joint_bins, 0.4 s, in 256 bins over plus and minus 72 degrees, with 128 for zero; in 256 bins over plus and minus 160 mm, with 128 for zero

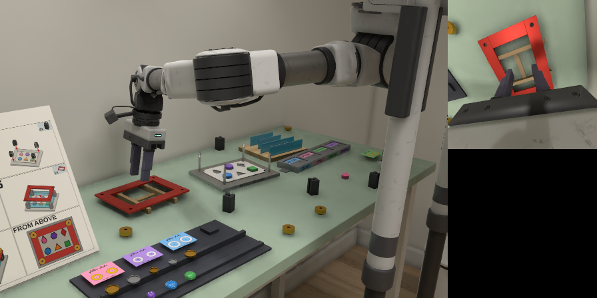R joints -78 89 101 104 102 82 70, 686 259 66, 2 16 -99, 99 -13 0, 38. Torso joints 686. Base. Camera -194 942 499, 63 -71 -32, -74 -67 3

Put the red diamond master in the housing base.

131 129 129 101 128 123 150 88 128 128 128 128
